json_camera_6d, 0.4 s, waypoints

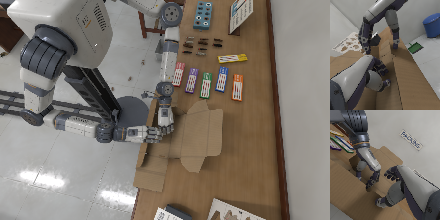R -59 122 818, 59 33 74, 81 -26 -53, 76, tips 15 1 125, 21 93 126, 4 92 125, -13 93 122, -27 91 108. L -12 101 897, 3 63 78, 2 -78 63, 18, tips 15 -30 124, 21 -63 125, 4 -64 125, -12 -64 122, -28 -66 109. Base. Camera 1676, -3 -42 -90
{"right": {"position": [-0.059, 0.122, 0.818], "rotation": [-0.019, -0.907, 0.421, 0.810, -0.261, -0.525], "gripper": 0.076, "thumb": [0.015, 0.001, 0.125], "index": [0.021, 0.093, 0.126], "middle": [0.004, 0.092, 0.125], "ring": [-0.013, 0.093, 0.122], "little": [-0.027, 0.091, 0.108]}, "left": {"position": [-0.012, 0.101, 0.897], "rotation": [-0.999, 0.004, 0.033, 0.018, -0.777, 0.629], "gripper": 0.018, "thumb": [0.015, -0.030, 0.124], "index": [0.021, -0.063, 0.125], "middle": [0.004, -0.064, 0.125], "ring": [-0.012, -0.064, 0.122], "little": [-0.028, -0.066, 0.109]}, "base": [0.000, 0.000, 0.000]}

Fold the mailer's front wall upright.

{"right": {"position": [-0.086, 0.129, 0.820], "rotation": [-0.109, -0.897, 0.429, 0.893, -0.278, -0.354], "gripper": 0.073, "thumb": [0.016, 0.007, 0.126], "index": [0.021, 0.095, 0.126], "middle": [0.004, 0.095, 0.125], "ring": [-0.013, 0.096, 0.122], "little": [-0.028, 0.096, 0.106]}, "left": {"position": [-0.010, 0.105, 0.907], "rotation": [-0.999, 0.008, 0.031, 0.014, -0.776, 0.631], "gripper": 0.027, "thumb": [0.015, -0.021, 0.126], "index": [0.021, -0.063, 0.125], "middle": [0.004, -0.064, 0.125], "ring": [-0.012, -0.064, 0.122], "little": [-0.028, -0.066, 0.109]}, "base": [0.000, 0.000, 0.000]}
